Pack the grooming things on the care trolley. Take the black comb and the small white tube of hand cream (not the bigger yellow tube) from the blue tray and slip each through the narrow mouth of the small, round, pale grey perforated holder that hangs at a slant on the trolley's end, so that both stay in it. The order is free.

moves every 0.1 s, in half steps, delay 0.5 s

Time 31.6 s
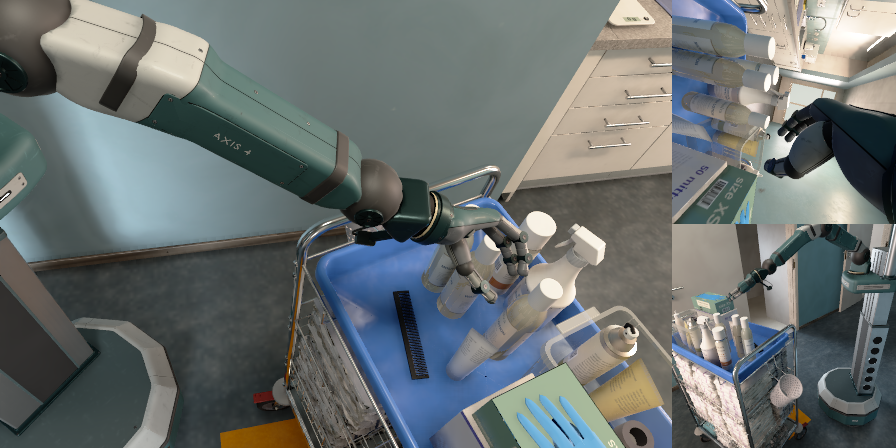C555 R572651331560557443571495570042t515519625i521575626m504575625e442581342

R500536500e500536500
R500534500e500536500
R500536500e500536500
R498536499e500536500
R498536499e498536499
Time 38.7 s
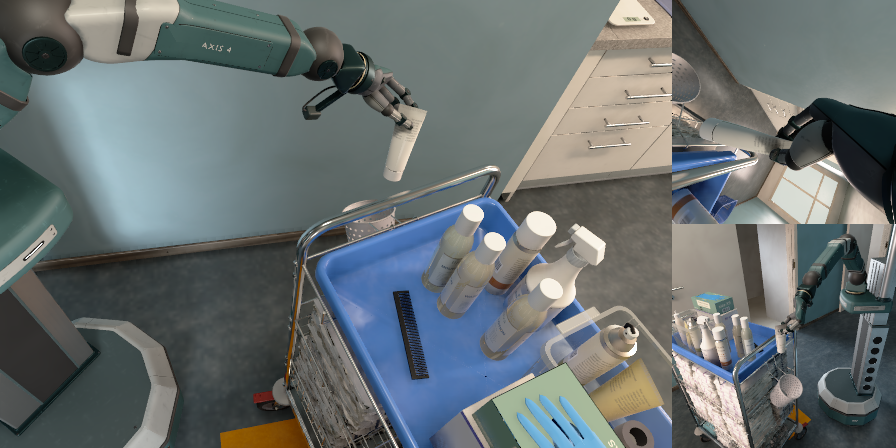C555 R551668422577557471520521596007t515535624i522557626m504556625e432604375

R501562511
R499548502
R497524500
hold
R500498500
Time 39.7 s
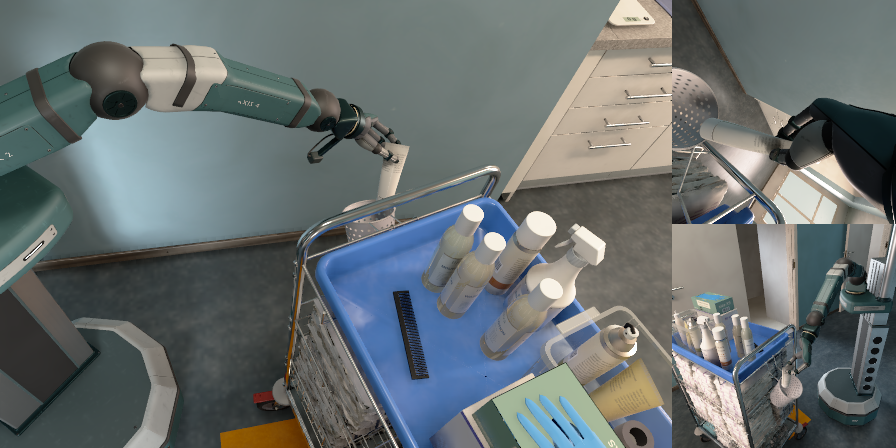C555 R553702434580555475512526596007t515535624i522557626m504556625e439624382

R496496507
R495526496
R496552483i499488495
R497568476500502500500
R498574475500504500500
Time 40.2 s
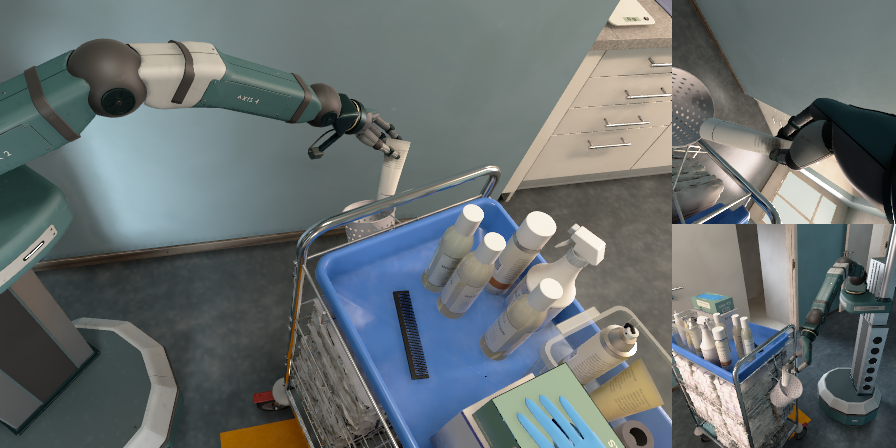C555 R553698435580555475512526596007t515535624i522557626m504556625e439623383

R498578472
R496578470500502500500
R497572473500502500500
R497566476500502500500
R497558479500502500500
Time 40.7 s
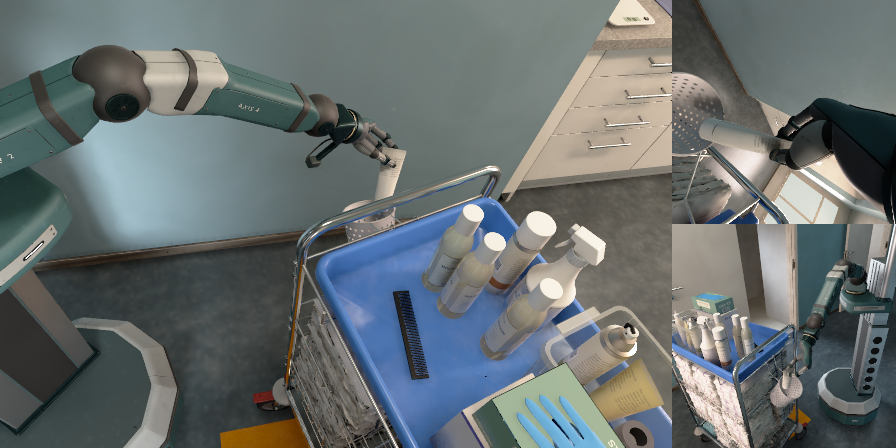C555 R552710432579556474512526596007t515534624i522556626m504556625e441629383

R497550482500502500500
R499542483500502500500
R499536486
R499530489500502500500
R498524490
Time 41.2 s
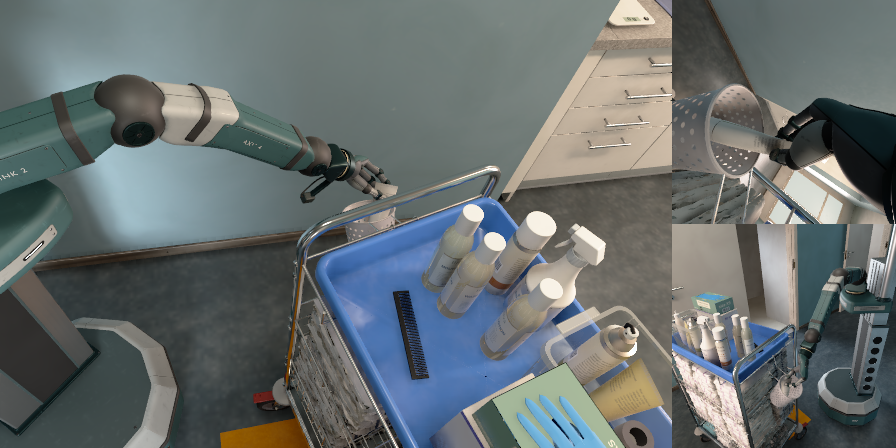C555 R551730425578555472515527595007t515534624i522556626m504556625e444639381

R498512496
hold
hold
hold
Rt500506498i499494498m500499499
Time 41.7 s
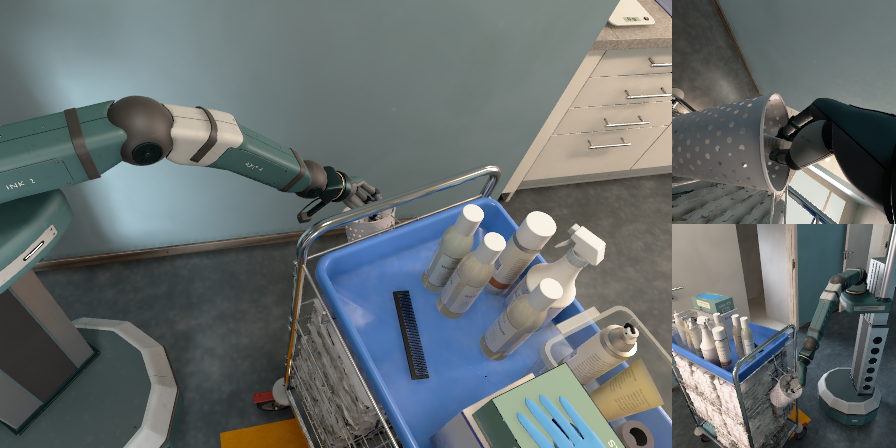C555 R551741422578556471517527595007t515534624i522556626m504556625e445646381

Rt499500500i500499500m500499500
Rt500498500i500502500m500502500
Rt500496500i500504500m500505500
R500500497t500491500i500512500m500512500
Ri500512499m500512500
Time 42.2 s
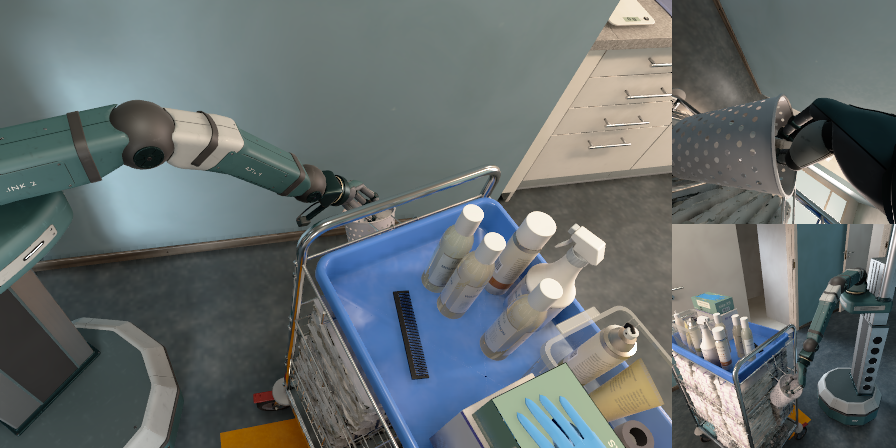C555 R551742421578556471517527595007t515534624i522557626m504556625e445647381

Ri500508499
hold
Rt500500499
hold
R500492503
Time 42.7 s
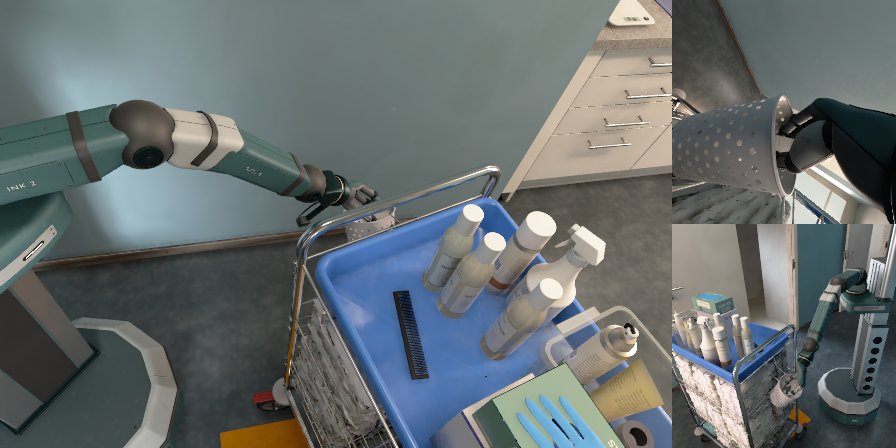C555 R551742421578555471517527595026t515526625i522567626m504566625e445646381

R499478507
R496462510
R495450512502500501500
R492440509503502503500
R486432504505504504500
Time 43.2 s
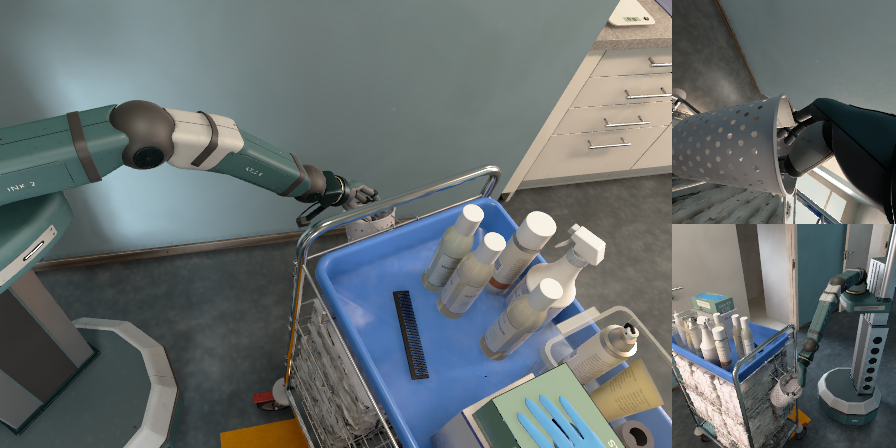C555 R551742421578555471517527595030t515524624i522570625m504570625e445646381

R483428498506506505500
R481434494508506507500
R482444490508508507500
R486456488506506505500
R491470489503504505500
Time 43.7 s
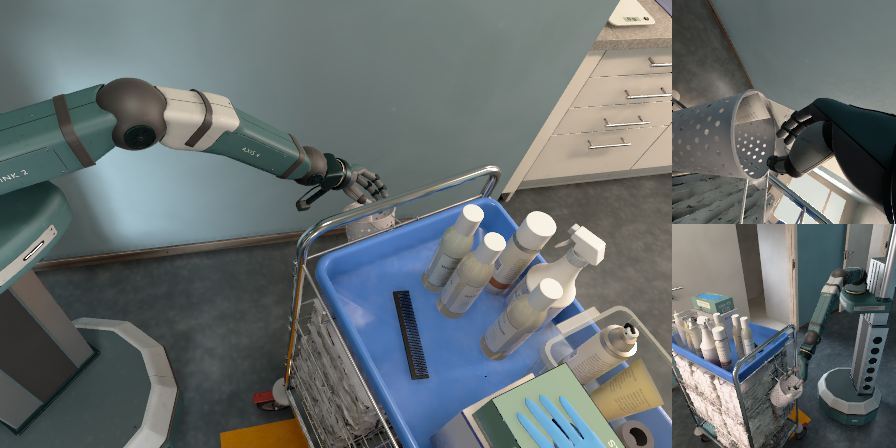C555 R549727424577558472517524595030t515524624i522570625m504570625e443633381

hold
R501498498500500500500
hold
hold
Rt500499501i499501501m501499500
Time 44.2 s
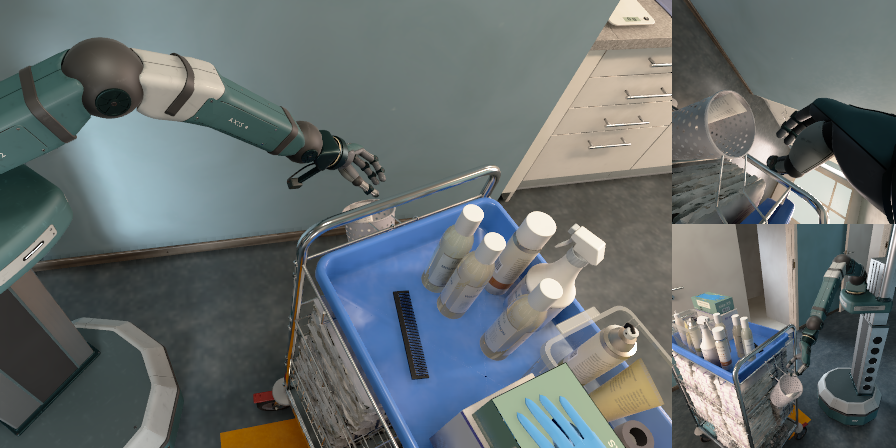C555 R544714422572563471521520596030t515524624i522570625m504570625e439619379

Rt500491502i498510502m501492496
Rt500479502i496523502m501481479
Rt501473500i495527499m501475460
Rt501472497i496525496m502484458
Rm501495475
Rt500490498m501499490
Rm500500495
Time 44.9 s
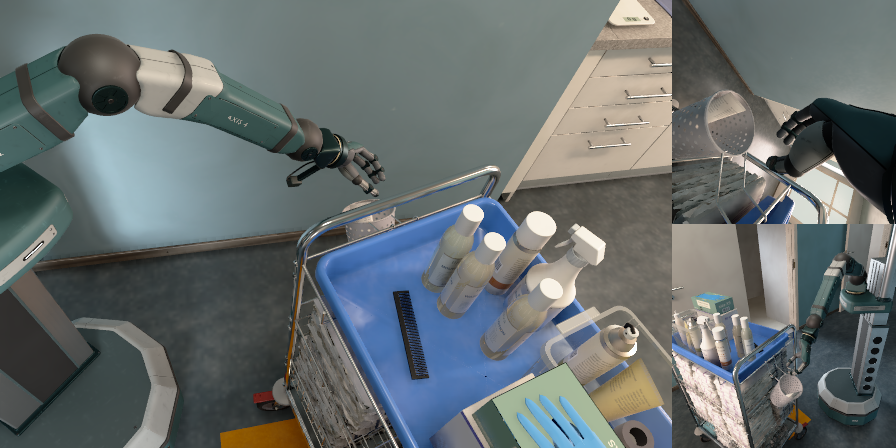C555 R544714422572563471522520596036t515519625i520576627m504565622e439619379

hold
hold
hold
hold
hold
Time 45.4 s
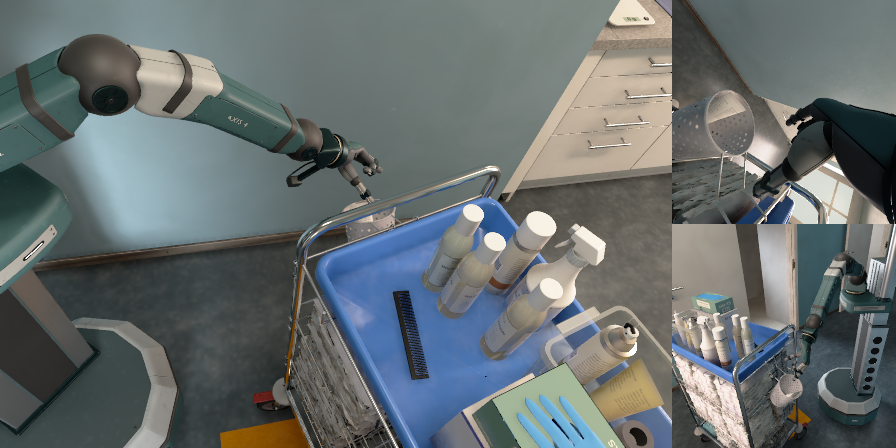C555 R544714422572563471522520596072t515488623i516605624m506544578e439619379

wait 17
R496474489505506504500t500514501i499484501
R493448478509512508500t500516501i499481497
R488430468512518510500t500514499i500483494
R487420463515520513500t500510493i501486483
R490412457515524516500t500512486
R491412450515526516500t500510484i500497492
R493418444517528514500t500504491i500500498
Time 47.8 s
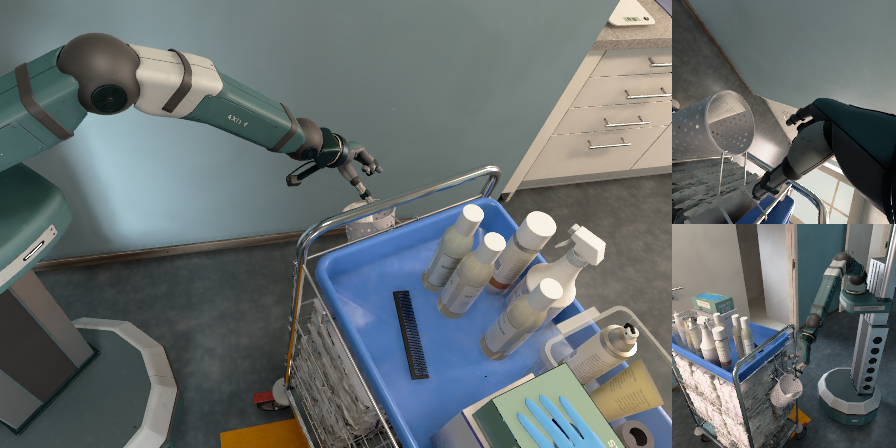C555 R544710420570565470524518595060t515495624i515596625m506544574e437615377

R497428442517528514500t499500498
R502446436515530513500t500502501i501497499m500500499
R508460430516530512500t500502498i500499500m500499500
R511478423515530510500t500503498i500498499m500500499
R514490417516532509500t501501498i500501500m500500501
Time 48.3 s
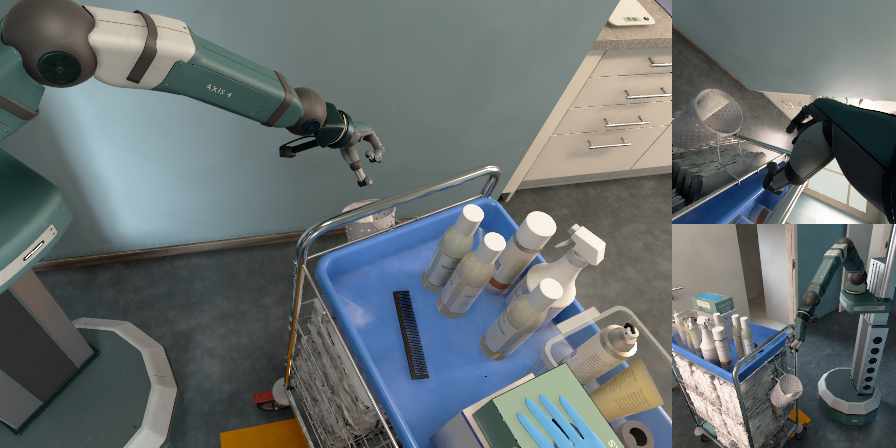C555 R540688409554577467542509590031t516515610i516578608m506544574e430598369

R516504414515532507500i500501500
R518512412515532507500
R516520411515532507500
R515528412515530507500
R516534414513530506500
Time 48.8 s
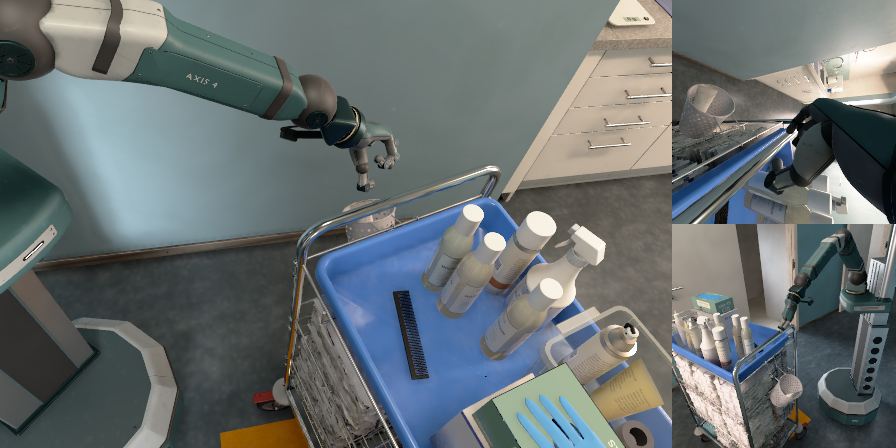C555 R540677390536588467566502575028t516517608i516576607m506544574e428593361

R519536414515532505500m500500499
R525540413515532505500
R529544414513532506500
R534548418516532506500
R540550421515532505500
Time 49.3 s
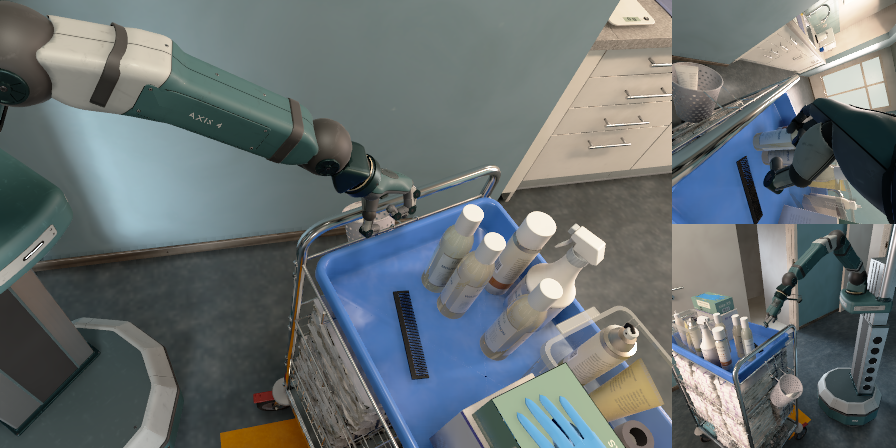C555 R544682367520594472585498552029t516517607i516577607m506544575e432596352

R544552424515530505500
R545554430515528505500
R538554443510522504500
R531554458507516501500
R518548476504510501500
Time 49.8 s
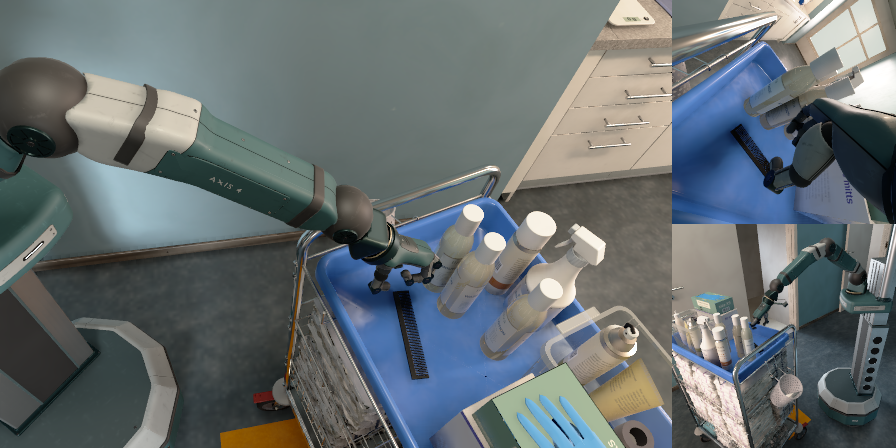C555 R551695345507598482597497523029t516517607i516577607m506544574e441608343

R508540488
R502522494
hold
R500500500
hold
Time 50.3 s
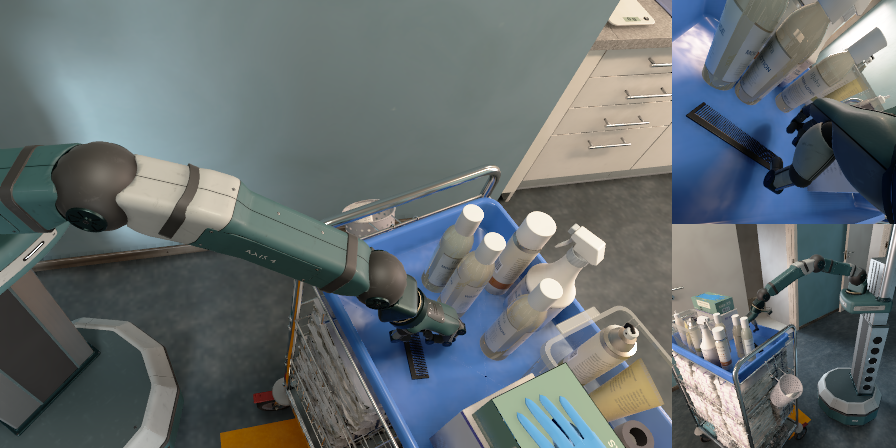C555 R561709331500600492600500502029t516517607i516577607m506544574e450628337

R500502500
R497514497500502500500
R495526493
R494532492
R495534493500502500500
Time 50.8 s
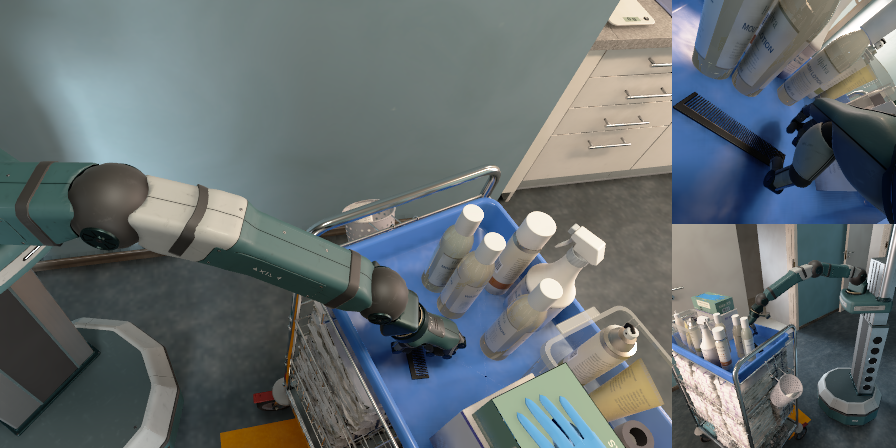C555 R562714330500600492600500501029t516517607i516577607m506544574e450631337

R498530496
R500522500
R500510500
R497506500500500500500
Rt500499500
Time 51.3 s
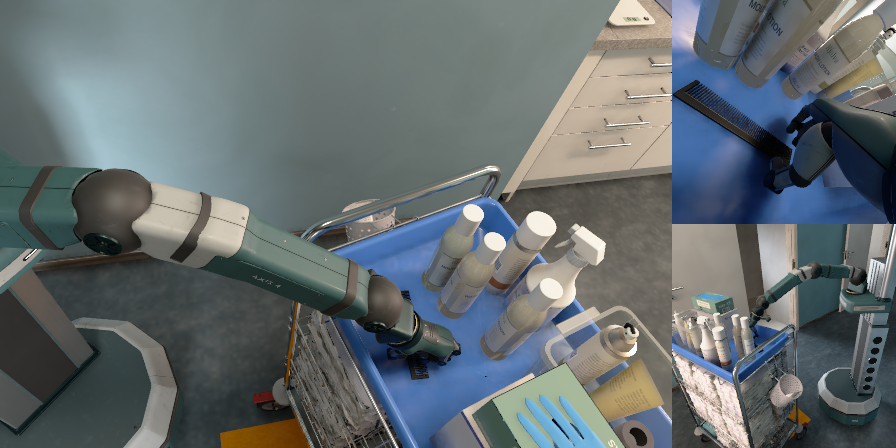C555 R561720328500600493600500500029t516517607i516577607m506544574e451633336

Rt499499500
R500506500t500505500i500496501
hold
Ri501495501
R497504500t501503500i501495501
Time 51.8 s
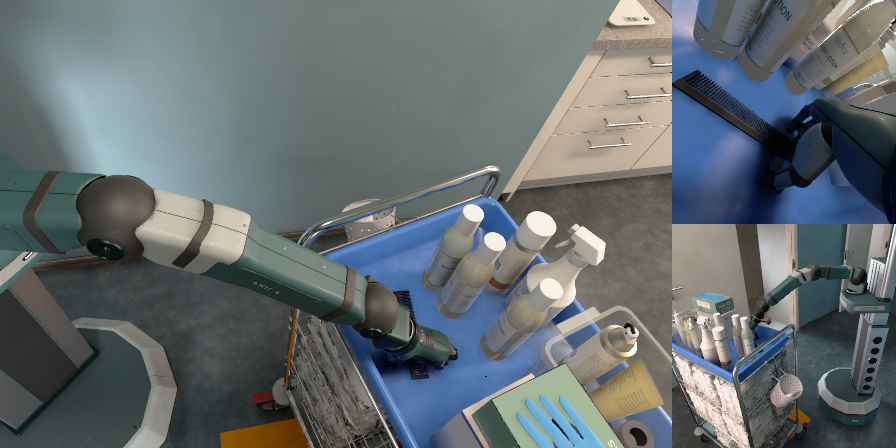C555 R561723328500600493600500499028t516517607i516577607m506544574e451635336

Ri501495501
Ri500495501
Ri500495500
Rt500503499i500495500
Rt500501500i500500501
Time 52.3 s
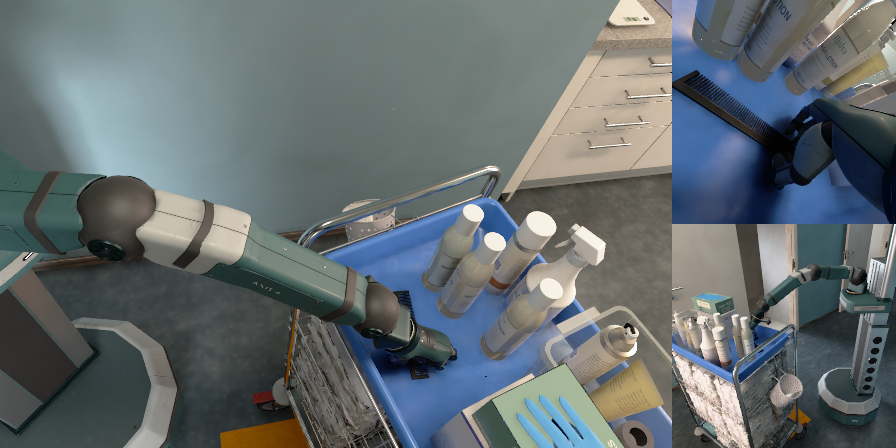C555 R561723328500600493600500499021t516522607i517572607m506544574e451635336

Rt500503499i500497499m500500499
Rm500500498
Rt501504499i501495499m500500497
Ri501494499
Rt500505498i501494498m500500498
Rt500506498i501493498m500500498
hold
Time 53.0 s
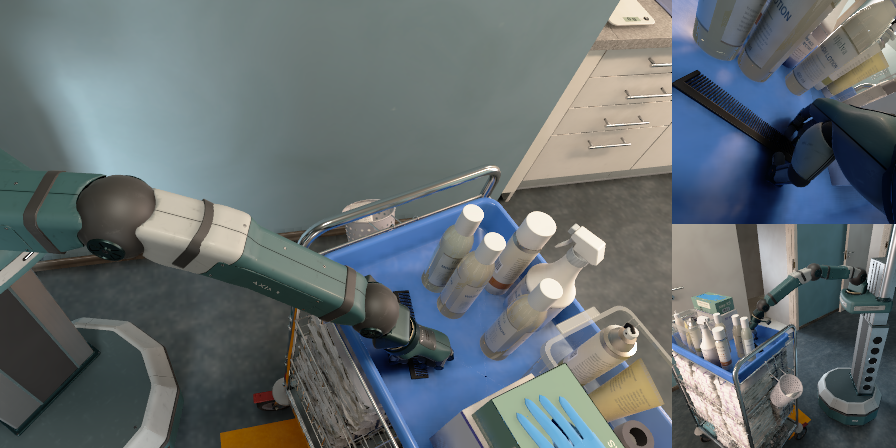C555 R561723328500600493600500499017t517524607i517568607m506544573e451635336

Rt500507498i501492497
hold
R498500499t500508497i502491496m500500499
R498494499
R500486500t500509497i502490496m500500498
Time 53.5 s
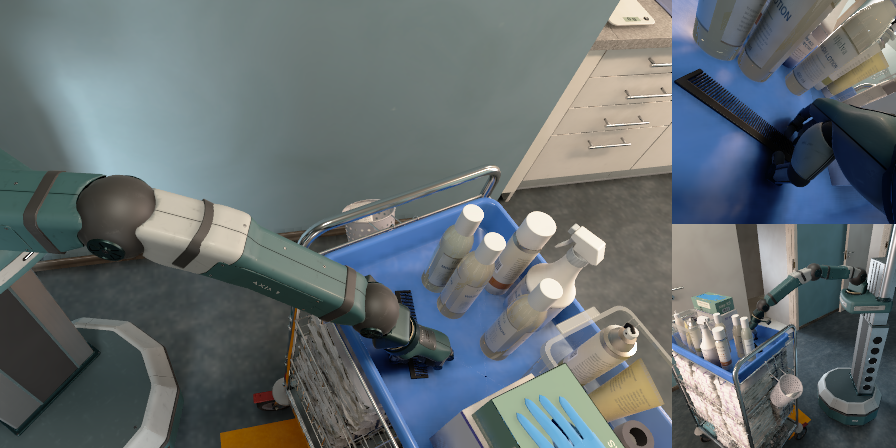C555 R561723328500600493600500499016t517524607i517568608m506544569e451635336

R500480500t500510497i502489496
R499478502
R499476502t500511496i501488495m500500499
R499466502498498499500t500512495i501488494
R497454503
R495440512497494497500t501513494i503487494m500501499
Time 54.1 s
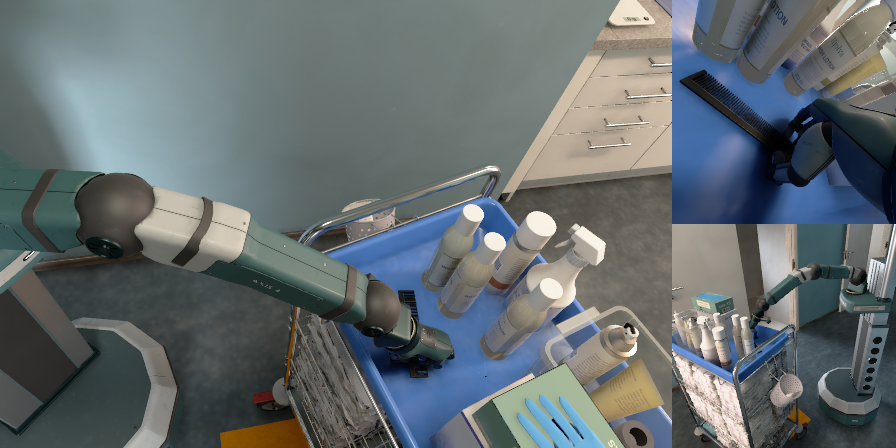C555 R561720328500600493600500500016t517525607i518567608m506544567e451633336

R492430522493488496500
R488420529490482494500t501515493i503486493m500500499
R486412538485478493500
R485408545484476491500t501515493i502484492m500500499
R485408551484474491500
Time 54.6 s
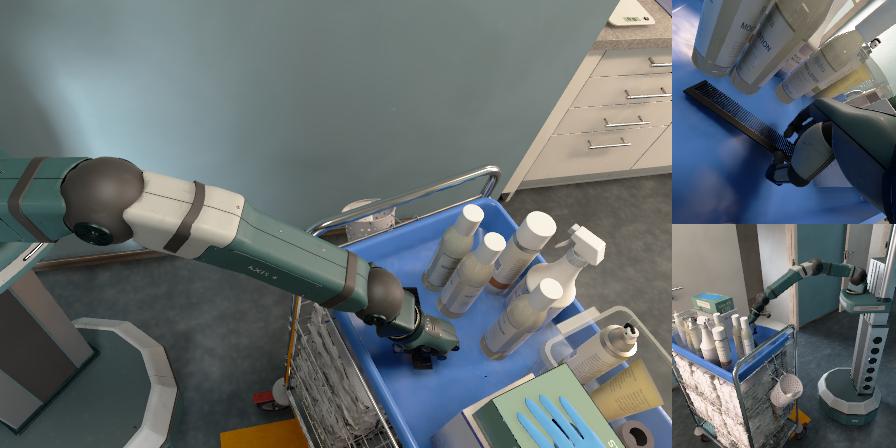C555 R560709329502600491600499502016t517525607i517567608m506544566e449625337

R487410552482474490500t501516493m500500499
R488410553482472490500
R488414556481472489500t501518492i502483491m500500499
R490418560482472487500
R490424563482474487500
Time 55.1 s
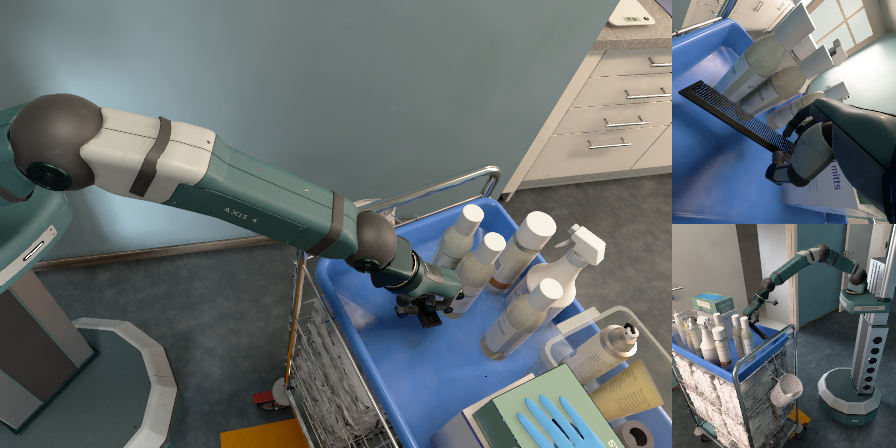C555 R557685340512597480597493524016t518525607i519567608m506544565e440606342

R488430566484474488500
R487438570482472487500
R487446573482472487500i499482490m500501499
R484456576482472487500
R483464578482472487500
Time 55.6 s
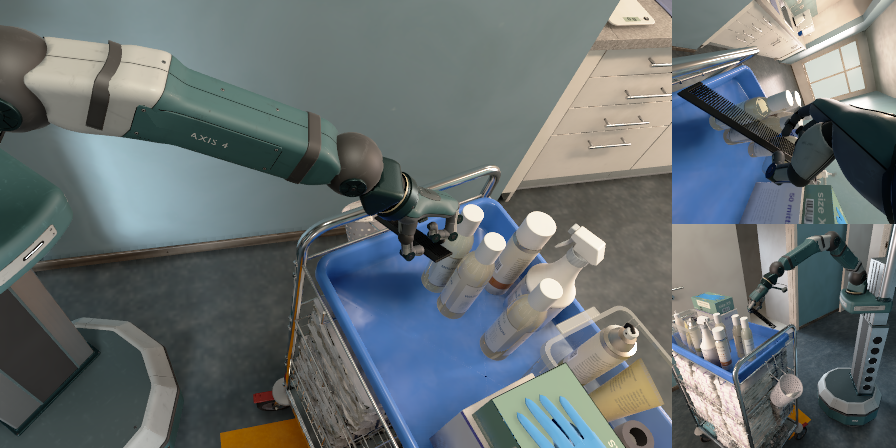C555 R555662355531590468586488550015t517525607i522566608m506544564e430594349

R482470579483474486500
R482482579483474486500
R484492579483474483500
R484502579483474483500
R484514576482474481500
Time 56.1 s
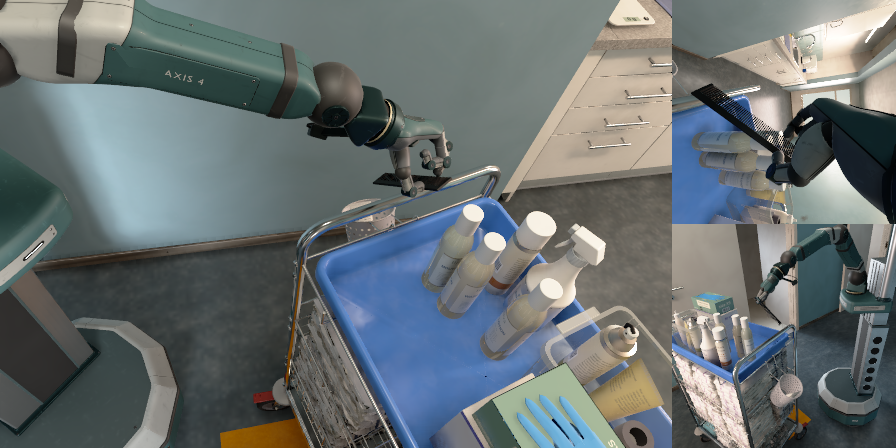C555 R552647375550579464568490573016t518525608i517566608m506545563e423588355

R486524575482476481500
R487536573482476481500
R488544572483478480500
R490554570481478479500
R491562569481478479500
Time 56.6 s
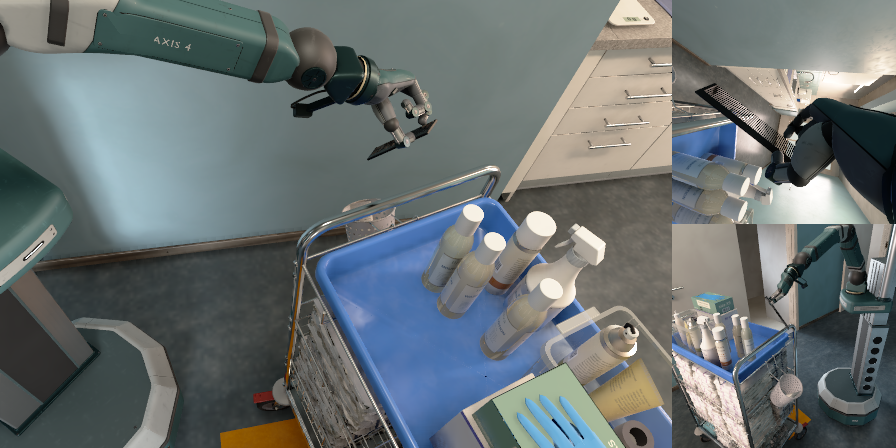C555 R548645396570563467547495588016t518525608i517566608m506545563e420586361

R493568566483480477500
R493572566481480476500
R493580563481480476500
R495584561481482476500
R496586563483484474500
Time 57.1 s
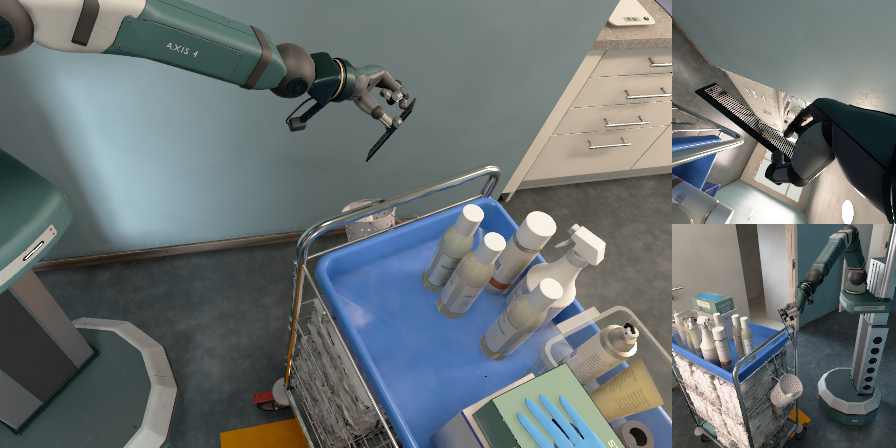C555 R547658415587543474526504596016t518525608i517566608m506545563e423591369

R496588563483484474500
R495588561481486473500
R496586557483486474500
R496580547486490477500
R500572534489492482500
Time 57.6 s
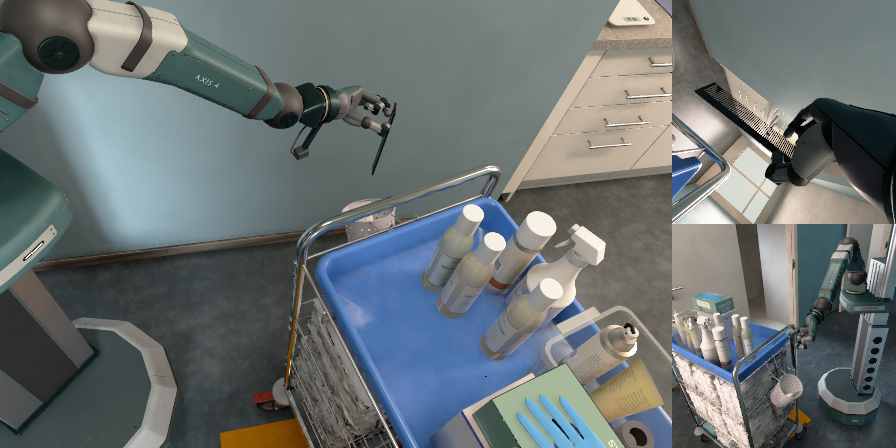C555 R546679433597517485512518598016t518525608i517566608m506545563e431607379

R500560518492496488500
R502546504495498493500
R501524498498500496500t500519490i503483491
hold
hold
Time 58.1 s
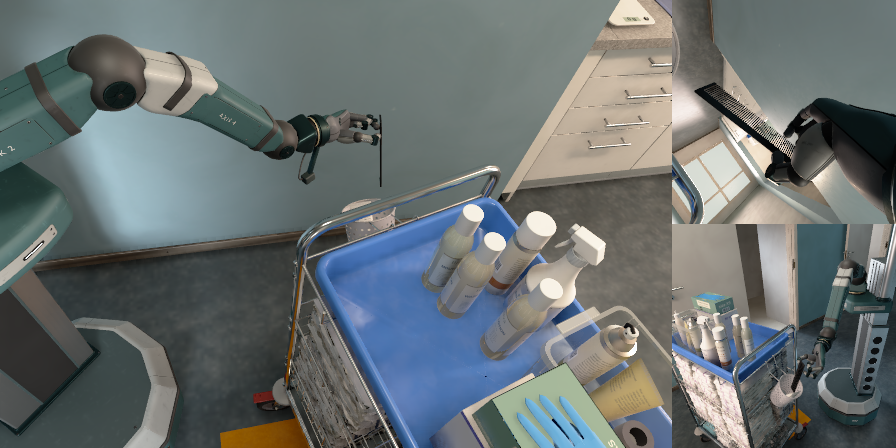C555 R546701446600494495507530595016t518525608i517566608m506545563e438630389

hold
R502500489503502505500
R502500476506504511500
R505500467509506513500
R507502461510508516500
